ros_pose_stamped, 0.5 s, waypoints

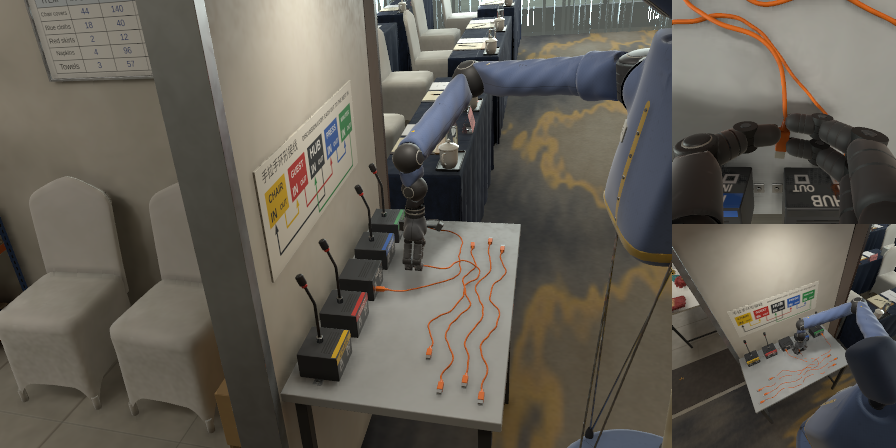R 692 -202 61, 2 2 -100, 14 99 3, 5, tips 0 -15 158, 15 11 160, -15 13 160. Base. Camera 531 1491 1085, 21 -87 -45, -98 -18 -10
pose: {position: {x: 0.6923, y: -0.2022, z: 0.0606}, orientation: {x: 0.070, y: 0.997, z: 0.013, w: 0.011}}
gripper: {position: 0.0047}
thumb: {thumb_x: 0.0000, thumb_y: -0.0151, thumb_z: 0.1585}
index: {index_x: 0.0152, index_y: 0.0109, index_z: 0.1601}
middle: {middle_x: -0.0152, middle_y: 0.0131, middle_z: 0.1604}
base: {forward: 0.0000, left: 0.0000, turn_left: 0.000}

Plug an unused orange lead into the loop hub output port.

pose: {position: {x: 0.7410, y: -0.1709, z: 0.0282}, orientation: {x: 0.002, y: 1.000, z: 0.018, w: 0.011}}
gripper: {position: 0.0000}
thumb: {thumb_x: 0.0000, thumb_y: 0.0019, thumb_z: 0.1474}
index: {index_x: 0.0152, index_y: -0.0028, index_z: 0.1519}
middle: {middle_x: -0.0152, middle_y: -0.0021, middle_z: 0.1521}
base: {forward: 0.0000, left: 0.0006, turn_left: -0.001}
